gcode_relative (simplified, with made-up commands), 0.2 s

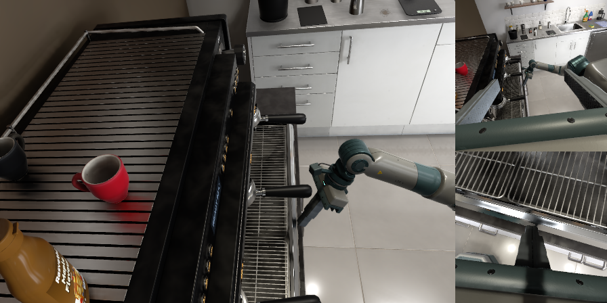R 417 -572 16, 52 12 -85, 0 -99 -13, 0. L 468 83 709, -24 -89 -39, -97 25 4, 128. Camera 560 -33 897, 5 -70 -71, -99 7 -13

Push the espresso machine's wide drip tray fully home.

T1 G91 G1 X-19.2 Y3.2 Z9.4 A-0.5 B-1.9 C0.1 S5.0
T2 G91 G1 X4.4 Y-1.5 Z-0.9 A0.0 B0.1 C0.0 S128.0
